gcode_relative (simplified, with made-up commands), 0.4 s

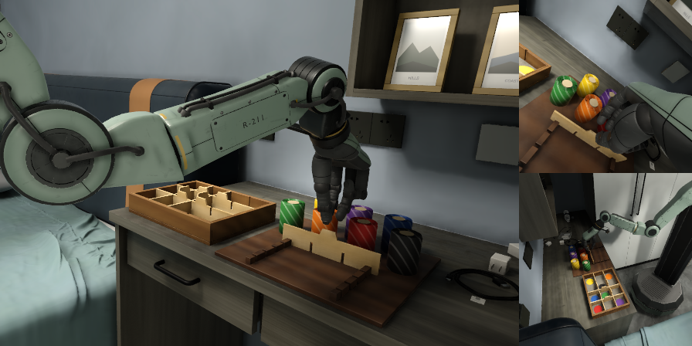R 606 -412 99, 4 -1 -100, 92 -38 4, 12, tips 19 41 149, 31 72 150, 8 72 150, -13 49 80. Camera -85 -465 311, 94 27 -21, 29 -96 6

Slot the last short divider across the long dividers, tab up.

G91 G1 X1.5 Y1.2 Z-14.6 A0.1 B0.0 C-0.6 S12.0
